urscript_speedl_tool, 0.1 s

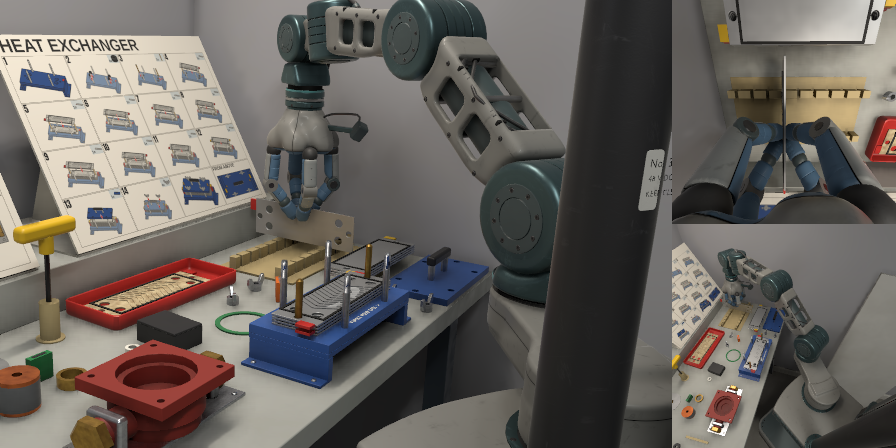R -41 294 1178, 0 100 1, -96 0 -27, 5, tips 0 -12 156, 12 0 157, 0 12 156, -12 0 156. Base. Camera 369, 1 26 97, 100 -5 0

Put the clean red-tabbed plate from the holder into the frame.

speedl(in_tool([-0.004, -0.009, -0.025, 0.00, 0.00, 0.00]), a=5)
rq_move(255)
set_thumb([0.000, 0.000, 0.000])
set_index([0.000, 0.000, 0.000])
set_middle([0.000, 0.000, 0.000])
set_ring([0.000, 0.000, 0.000])
set_base([0.000, 0.000, 0.00])
